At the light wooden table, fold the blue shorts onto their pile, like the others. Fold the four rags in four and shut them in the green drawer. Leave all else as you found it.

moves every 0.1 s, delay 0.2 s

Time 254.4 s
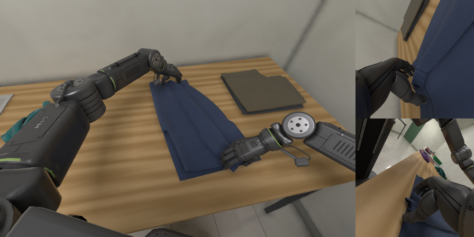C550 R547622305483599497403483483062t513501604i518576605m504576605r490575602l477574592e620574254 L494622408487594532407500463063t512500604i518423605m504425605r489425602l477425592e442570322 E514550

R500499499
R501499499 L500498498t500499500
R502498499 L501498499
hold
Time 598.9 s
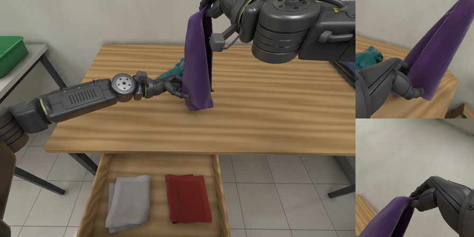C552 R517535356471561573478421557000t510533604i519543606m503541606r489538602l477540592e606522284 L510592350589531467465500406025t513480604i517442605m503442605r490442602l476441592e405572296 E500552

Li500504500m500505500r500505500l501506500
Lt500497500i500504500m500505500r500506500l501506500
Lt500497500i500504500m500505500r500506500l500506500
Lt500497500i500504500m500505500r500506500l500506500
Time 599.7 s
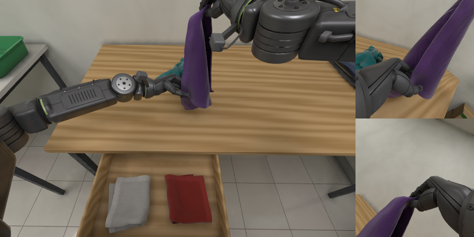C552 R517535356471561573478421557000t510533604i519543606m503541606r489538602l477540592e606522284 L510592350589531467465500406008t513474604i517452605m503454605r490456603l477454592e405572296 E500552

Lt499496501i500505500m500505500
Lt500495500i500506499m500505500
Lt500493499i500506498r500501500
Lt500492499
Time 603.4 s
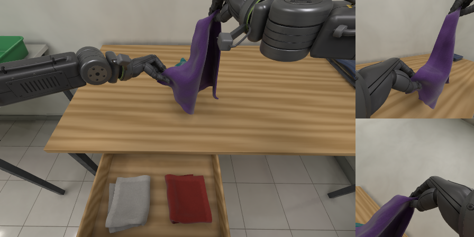C552 R524538356478568570480427565000t510533604i519542606m503541606r489538602l477540592e608521281 L492578351573568491472518406000t512469605i518456606m503461606r489462602l476460592e393548289 E500552

R506506497496503498500 L484478499513495516500
R506505498496503499500 L485479499512493515500
R506506498496503499500 L486479499512491515500
R506506498496503499500 L487480499512490514500
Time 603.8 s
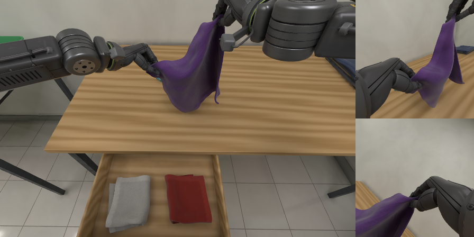C552 R526541355481572567481431569000t510533604i519542606m503541606r489538602l477540592e609520280 L486571352559580507474527407000t513469605i518456606m503461605r489462602l476460592e390542286 E500552

R505507498496503499500 L487479499512490514500
R505508498496503499500 L488481499512490514500
R505508498496503499500 L489481499512490513500e503484499
R505509498496502499500 L490482500512490513500e506483501
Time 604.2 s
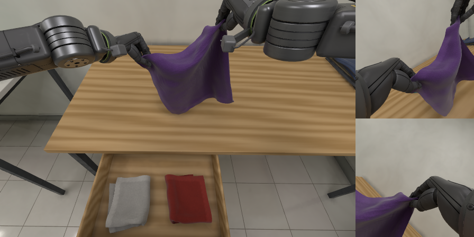C552 R528544355485575564483434573000t510533604i519542606m502541606r489538602l477540592e609520280 L480564353543587525480537409000t513469605i518456606m503461605r489462602l476460592e390538284 E500552

R504508498497502499500e498498500 L491483499511491512500e506484501
R504509498497502499500 L492484499510491512500
R503508499497503499500 L494485499510492512500
R503508499497502499500 L495487499509492511500
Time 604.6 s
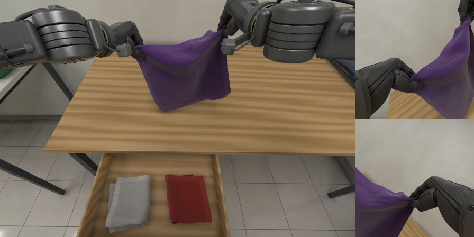C552 R529547354487578561484438576000t510533604i519542606m502541606r489538602l477540592e609520280 L476558353526587541484546413000t513469605i518456606m503461605r489462602l476460592e391533284 E500552

R502508499497502499500 L496488500509493510500
R502507498497502499500 L496490499508494509500
R501506498497502500500 L497491499507494508500
R501505498 L497491499506495507500
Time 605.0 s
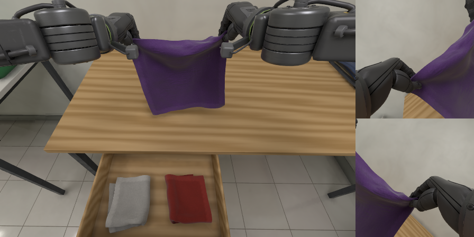C552 R530550354489581558485441579000t510533604i519542606m502541606r489538602l477540592e608520280 L474554354511584552485554417000t513469605i518456606m503461605r489462602l476460592e394530286 E500552

R501504498499501500500 L499493499505496505500
hold
hold
L500499499500500501500
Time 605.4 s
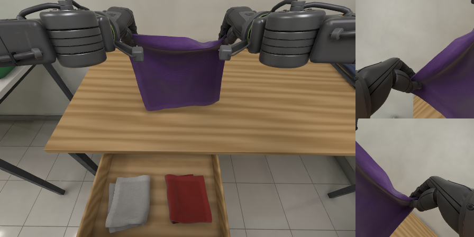C552 R531552354490582557486442580000t510533604i519542606m502541606r489538602l477540592e608520281 L473552354502582558486558420000t513469605i518456606m503461605r489462602l476460592e395528287 E500552

hold
R500499499
hold
hold
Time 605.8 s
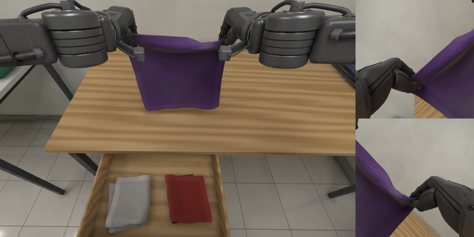C552 R531552354490582557486442580000t510533604i519542606m502541606r489538602l477540592e608520281 L473552354502582558485557419000t513469605i518456606m503461605r489462602l476460592e396528287 E500552

hold
R499500499
hold
hold
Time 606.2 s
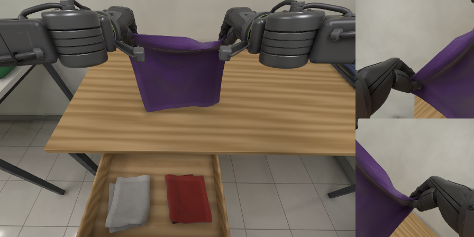C552 R531552354490582557486442580000t510533604i519542606m502541606r489538602l477540592e608520281 L473551354502582558485557419000t513469605i518456606m503461605r489462602l476460592e396528287 E500552

hold
hold
hold
hold
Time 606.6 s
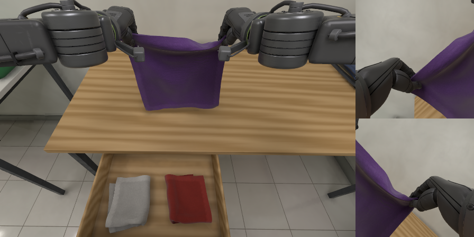C552 R531552354490582557486442580000t510533604i519542606m502541606r489538602l477540592e608520281 L473552354502582558485557419000t513469605i518456606m503461605r489462602l476460592e396528287 E500552

hold
hold
hold
hold
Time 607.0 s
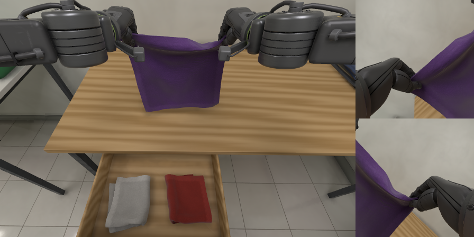C552 R531552354490582557486442580000t510533604i519542606m502541606r489538602l477540592e608520281 L473552354502582558485557419000t513469605i518456606m503461605r489462602l476460592e396528287 E500552

hold
hold
hold
Ri495475486
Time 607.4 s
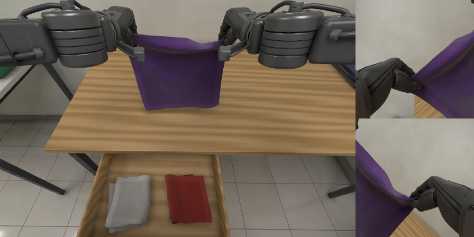C552 R531552354490582557486442580000t510533604i519542606m502541606r489538602l477540592e608520281 L473551354502582558485557419000t513469605i518456606m503461605r489462602l476460592e396528287 E500552

hold
hold
hold
hold
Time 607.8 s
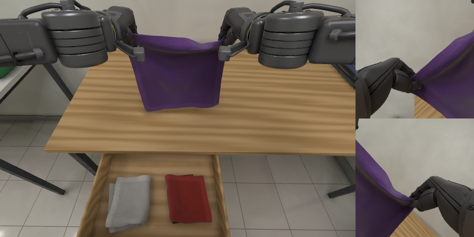C552 R531552354490582557486442580000t510533604i519542606m502541606r489538602l477540592e608520281 L473552354502582558485557419000t513469605i518456606m503461605r489462602l476460592e396528287 E500552

hold
hold
hold
hold
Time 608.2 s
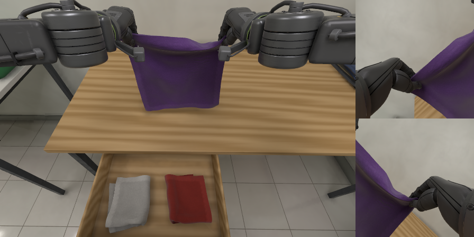C552 R531552354490582557486442580000t510533604i519542606m502541606r489538602l477540592e608520281 L473552354502582558485557419000t513469605i518456606m503461605r489462602l476460592e396528287 E500552

hold
hold
B496496500
B486487500
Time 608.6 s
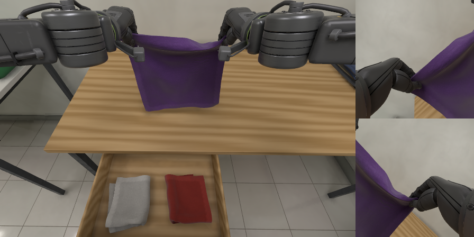C552 R531552354490582557486442580000t510533604i519542606m502541606r489538602l477540592e608520281 L473552354502582558485557419000t513469605i518456606m503461605r489462602l476460592e396528287 E500552

R501498497500500500500 B474475499
R505497494 B465467499
B461464499
B464466499
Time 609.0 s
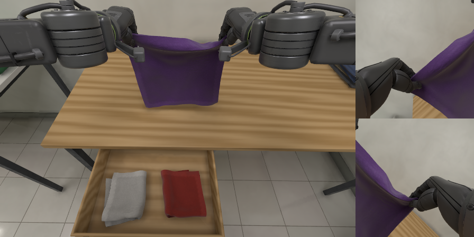C552 R531552353491582557486442581000t510533604i519542606m502541606r489538602l477540592e610520279 L474552353502582558485557419000t513469605i518456606m503461605r489462602l476460592e397527286 E500552

B473474499
B486486499
hold
hold
